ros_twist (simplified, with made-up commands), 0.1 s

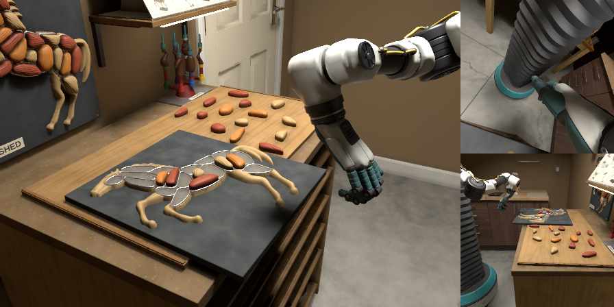R 291 -369 72, 10 -18 -98, -46 86 -20, 0, tips 64 96 80, 23 81 105, 5 84 111, -13 78 106, -32 69 91. Base. Camera 711 108 471, -34 -81 -47, -92 40 -1

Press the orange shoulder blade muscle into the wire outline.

twist: {linear: {x: 0.005, y: 0.004, z: 0.001}, angular: {x: 0.00, y: 0.00, z: 0.00}}
gripper: {position: 0.000}
thumb: {thumb_x: 0.000, thumb_y: 0.000, thumb_z: 0.000}
index: {index_x: 0.000, index_y: 0.000, index_z: 0.000}
middle: {middle_x: 0.000, middle_y: 0.000, middle_z: 0.000}
ring: {ring_x: 0.000, ring_y: 0.000, ring_z: 0.000}
little: {little_x: 0.000, little_y: 0.000, little_z: 0.000}
cmd_vel: {linear: {x: 0.066, y: -0.198}, angular: {z: 0.36}}
